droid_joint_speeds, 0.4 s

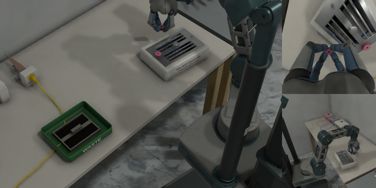R joints 51 -65 15 89 0 75 -76, 545 -32 99, 1 0 -100, -1 100 0, 18, tips 0 -17 157, 18 0 157, 0 19 158, -19 0 157. Torso joints 419. Camera -535 851 1290, 53 -39 -75, -58 -81 1

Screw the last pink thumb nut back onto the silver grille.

[0.47, -0.24, -0.46, 0.42, -0.04, 0.04, -1.81, 0.98, 0.000, 0.000, 0.000, 0.000, 0.000, 0.000, 0.000, 0.000, 0.000, 0.000, 0.000, 0.000, 0.000]
